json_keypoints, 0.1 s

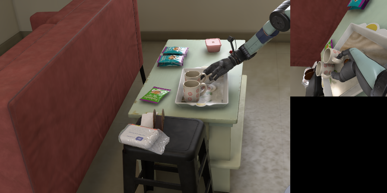R 599 -334 528, 35 93 -12, 81 -37 -46, 71, tips 20 18 125, 23 84 127, 4 124 122, -11 50 118, -19 39 93. Camera 390 1440 1409, 26 -84 -48, -96 -25 -9
{"arm": {"points": [556.7, -445.8, 542.1, 562.2, -317.8, 548.8, 635.7, -351.0, 507.3], "thumb": [20.2, 18.3, 124.6], "index": [23.4, 84.2, 127.4], "middle": [3.9, 123.6, 121.6], "ring": [-11.4, 50.3, 118.5], "little": [-19.5, 39.0, 93.4]}}

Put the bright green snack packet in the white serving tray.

{"arm": {"points": [553.0, -466.7, 576.3, 558.1, -338.8, 575.9, 630.3, -372.8, 536.5], "thumb": [19.2, 20.3, 124.6], "index": [23.4, 84.2, 127.2], "middle": [3.9, 123.6, 121.7], "ring": [-11.4, 50.5, 118.5], "little": [-20.0, 38.7, 93.5]}}
